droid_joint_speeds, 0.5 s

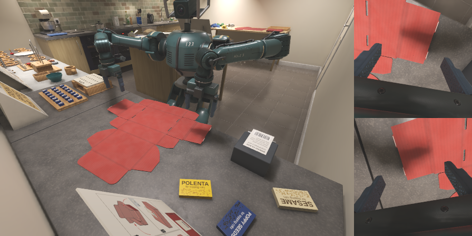R joints 110 51 -103 104 -75 88 -127, 449 -222 125, 0 4 -100, 1 100 4, 100. L joints 119 55 -114 104 108 -85 44, 446 267 125, 0 -4 -100, 1 100 -4, 100. Torso joints 285. Base. Camera 979 461 480, -71 -40 -58, -49 87 -1

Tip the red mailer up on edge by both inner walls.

[0.00, 0.00, 0.00, -0.01, 0.00, 0.00, 0.00, 0.09, -0.12, 0.01, -0.06, 0.03, -0.10, 0.15, 0.01, 0.09, -0.001, 0.000, 0.000, 0.000]
